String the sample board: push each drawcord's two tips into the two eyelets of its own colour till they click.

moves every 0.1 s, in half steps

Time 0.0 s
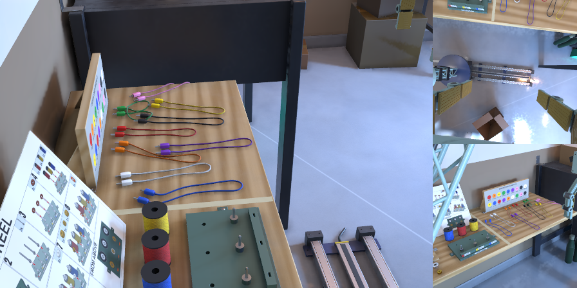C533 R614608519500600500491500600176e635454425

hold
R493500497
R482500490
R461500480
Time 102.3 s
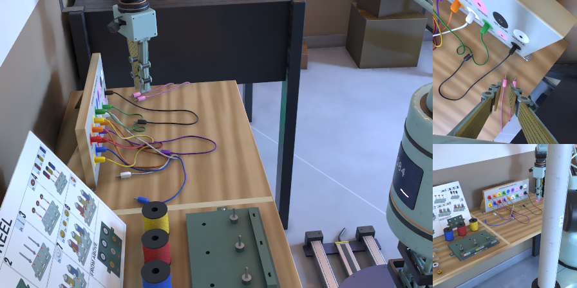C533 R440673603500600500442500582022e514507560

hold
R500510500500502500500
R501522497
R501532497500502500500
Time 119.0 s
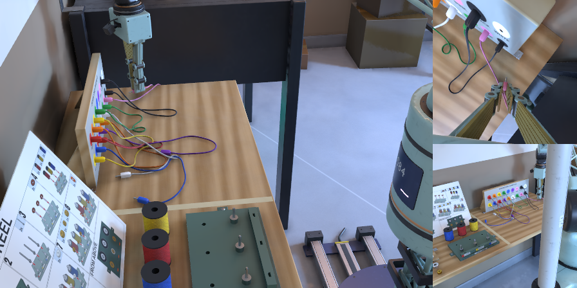C533 R435675609500600500444500583011e512513563

R501402497
R500396488499502498500
R494408466499512498500
R491430437499522498500
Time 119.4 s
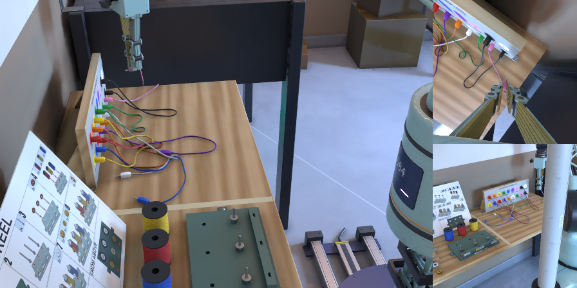C533 R435654606499600500447499585011e518500558

R486458412501530497500
R485476395499534498500
R484486389499536498500
R484488394496534498500
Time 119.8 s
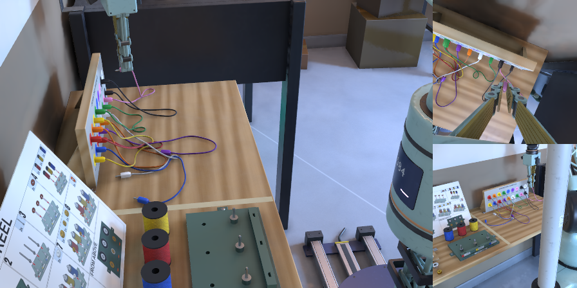C533 R432648589499600501466498594011e518492545

R487492409496530498500
R489500427497526499500
R490514447497518499500
R488530467
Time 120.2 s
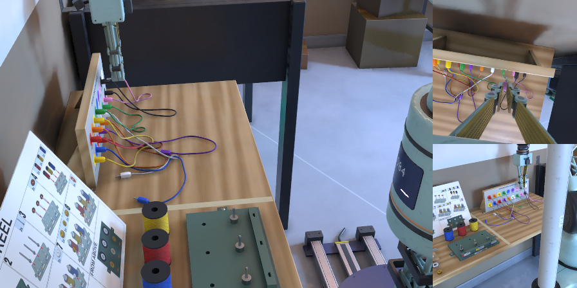C533 R429648570500600502487498599011e516490536

R486534485
R485524495
R482512497
R477504498
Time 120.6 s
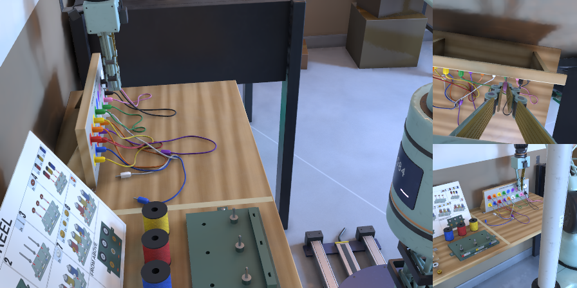C533 R426653568501600500488500599011e512495536

R479498497
R484500498
R490502499
R493502500499500503500
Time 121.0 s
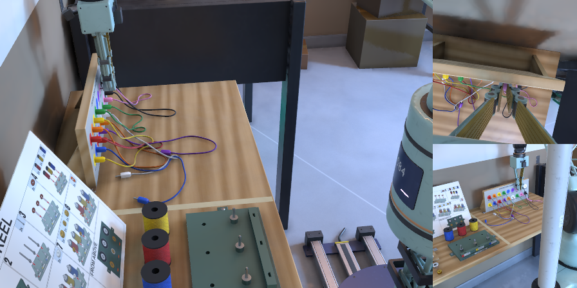C533 R423653567501600500488500599011e510497535

hold
hold
R492502498
R486502497
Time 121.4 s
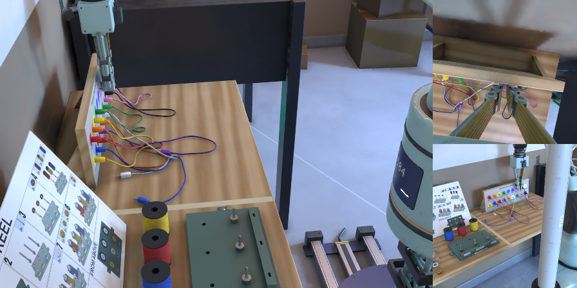C533 R423653567499600500488500599011e511496535

R482502497
R482502497
R487502499
hold
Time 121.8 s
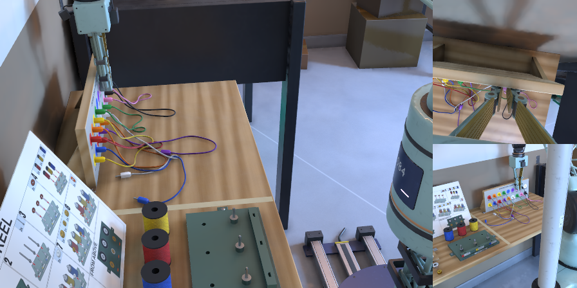C533 R421653567501600500488500599011e509498535

hold
R494502499
R497502499501500502510
R497502499501500502508
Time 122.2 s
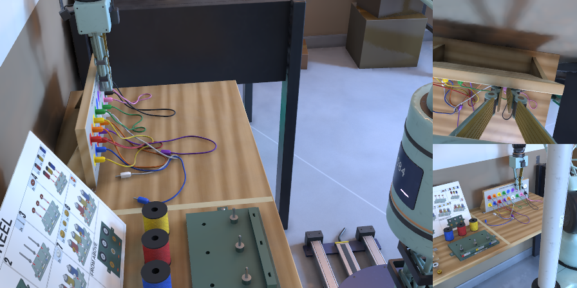C533 R421653567500600500488500599011e510498535

hold
hold
R501498502
R507490503
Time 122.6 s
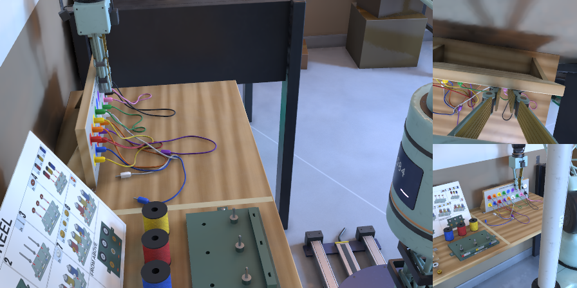C533 R420653567500600501488499599019e510497535

R514482500
R526470493
R537466483
R555484467499502498500
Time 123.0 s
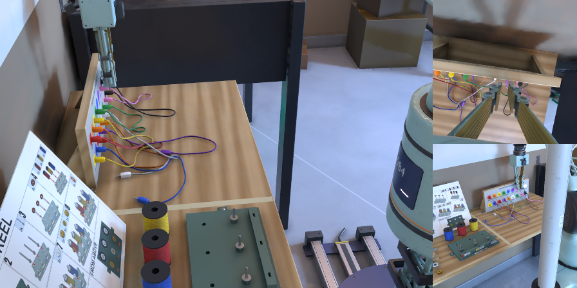C533 R425648566499600501488499599019e514491533

R572516449
R579536442499502498500
R583536440
R583534440499502498500
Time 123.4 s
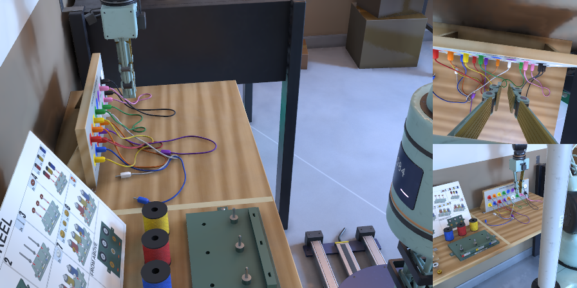C533 R441653554499600501489499599019e520483528

R581536441
R581536441498502497500
R579536442
R579536442498502497500
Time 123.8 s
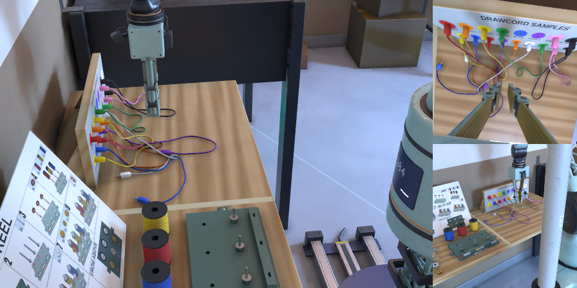C533 R456660544498600501490499600019e523478523

R579536442
R577536446498502497500
R572532449
R555524460498502497500
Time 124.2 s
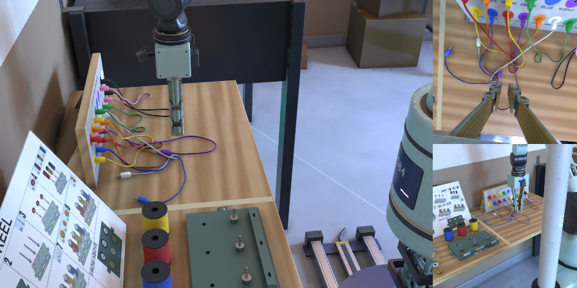C533 R474668531498600501492499600019e523476518

R540518470
R524512482
R513506491
hold
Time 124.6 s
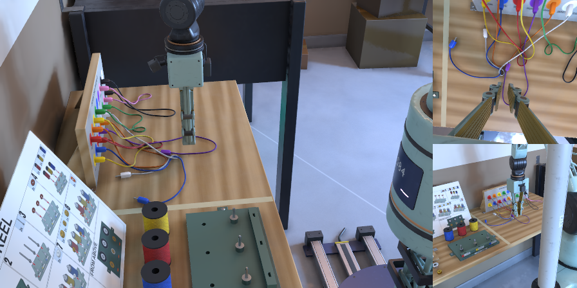C533 R480671526499600500492499600019e523476516

hold
hold
hold
R499508498
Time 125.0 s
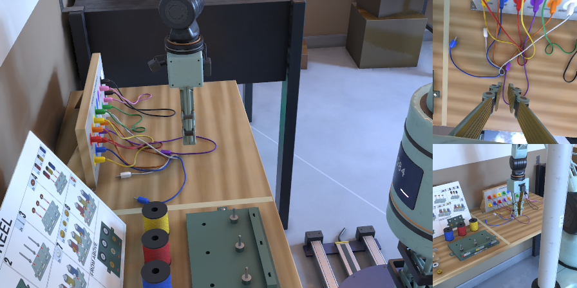C533 R481671526500600500492500600019e523476516

R501518497
R501532497
R502538499
R499536498
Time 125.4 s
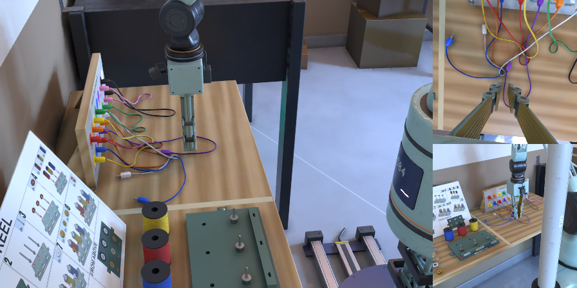C533 R481676526500600500492500600019e519480517

R500528500
R500518500
R500510500
hold
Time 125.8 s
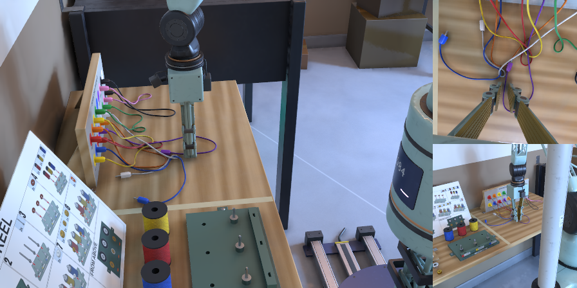C533 R481681526500600500492500600019e516484518

R500502500
hold
R500500500500502500490
R500500500500502500490
R500500500500500500481
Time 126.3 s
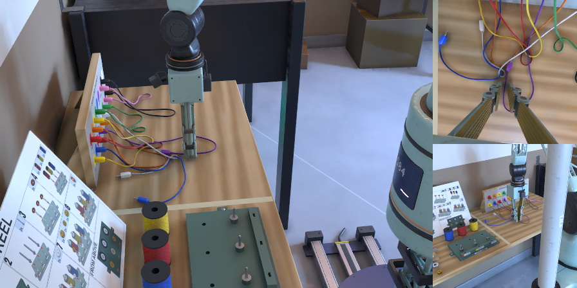C533 R481681526500600500493500600019e516484518

hold
hold
hold
hold
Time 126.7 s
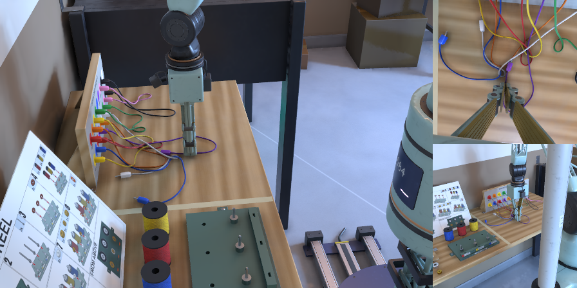C533 R481681526500600500493500600002e516484518

R509496503
R520494509
R537494517
R548498524
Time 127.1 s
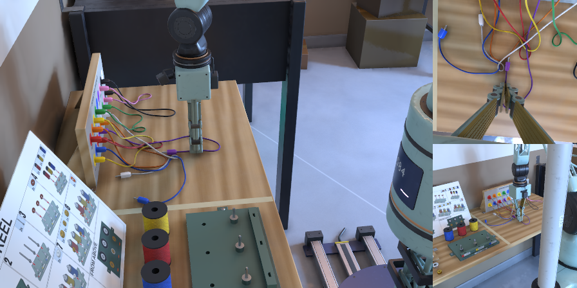C533 R486680528499600500493500600002e517482519

R551498524
R543500520
R532500513
R520502509501500497510
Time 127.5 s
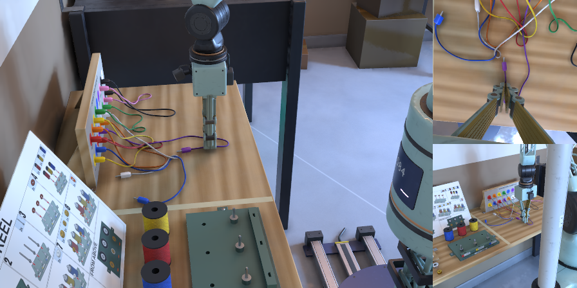C533 R494680532499600500493500600002e520480524

R509500503
hold
R500500500
R500498500502500499510
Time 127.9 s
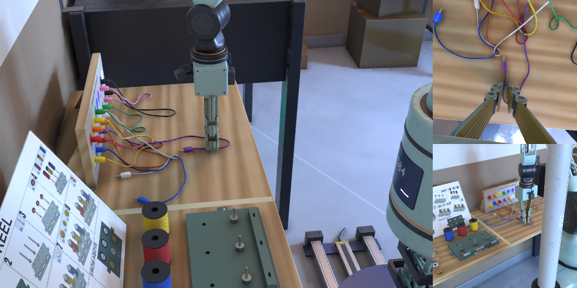C533 R495680532500600500493500600015e521480525

R500490500
R497480499
R489474498500494500500
R480472494500484500500
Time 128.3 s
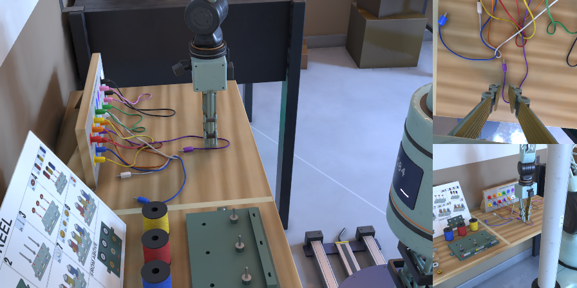C533 R493676532500600500490500599022e523477523

R471476492499474498500
R464482492499470498500
R461488494500470500500
R465490494500472500500
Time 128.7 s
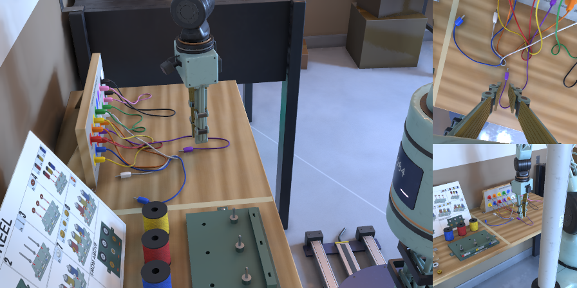C533 R486672530501600500469500595022e524476520

R472492494500476500500
R481494496498484501500
R489496498499492503500
R494498499499496503500
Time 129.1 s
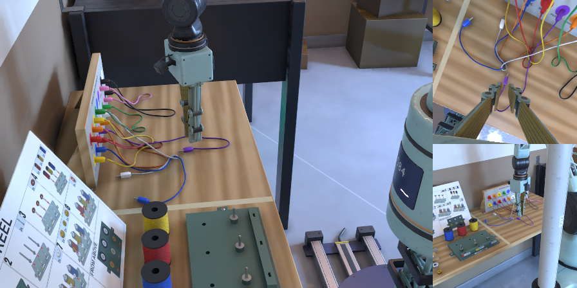C533 R483671530500600500459500591022e523476519

hold
hold
R500500500500500500500
R500500500
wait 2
R500506500500504500500
